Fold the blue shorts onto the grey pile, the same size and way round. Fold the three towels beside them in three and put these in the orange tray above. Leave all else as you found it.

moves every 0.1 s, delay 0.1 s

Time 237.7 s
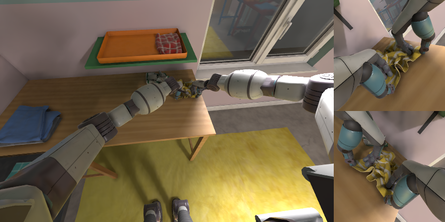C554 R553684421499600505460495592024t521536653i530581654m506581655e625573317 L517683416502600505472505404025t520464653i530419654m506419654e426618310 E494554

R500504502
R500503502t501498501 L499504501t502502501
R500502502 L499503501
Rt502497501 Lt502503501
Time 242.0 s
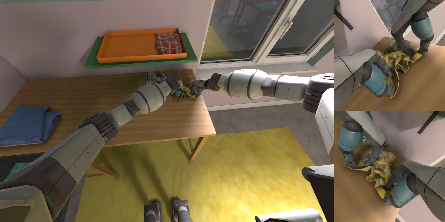C554 R553683420499600505460495591019t521538653i530577654m506578654e625573316 L517683416501600505472505404022t521463653i530421654m506421654e426617309 E494554

hold
Rt500494501
R502504499
Rt500495501
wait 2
R501505500t500496501 L499505499
Lt500503501
Rt499497501
Rt499498500
R501504500
Rt499501500m500499500 Lt500501500i500501500
R501504500t500503500 Lt500498500
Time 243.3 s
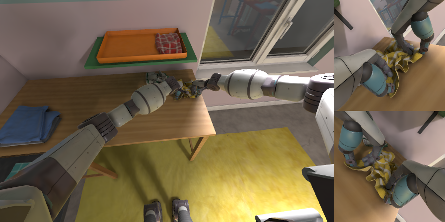C554 R553683420499600505460495591020t522537654i530577654m506578654e625573316 L517683416501600505472505404021t521463653i530421654m506421654e426618309 E494554

Rt501511497i500495499m500497499 Lt501488497i500506498m500503499
Rt501519494i500489497m500494498 Lt502480494i500512496m500506498
R500504501t502521493i500488496m500493497 Lt503476491i500514495m500508497
Rt502520492i499487495m500493497 Lt502480492i499512496m500507498
